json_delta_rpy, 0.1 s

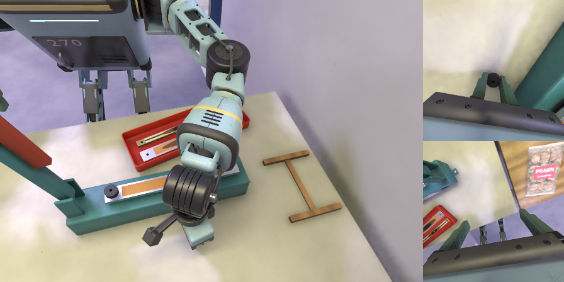R 464 -115 242, 0 0 -100, 0 -100 0, 110. L 667 310 25, 0 1 -100, -93 -37 0, 26. Base. Camera 874 311 636, -60 8 -79, 8 100 4

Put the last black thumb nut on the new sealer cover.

{"left": {"position": {"x": 0.2, "y": 0.0, "z": 18.3}, "rotation": {"roll": 0.0, "pitch": -0.1, "yaw": -2.9}, "grip": 0.00}}
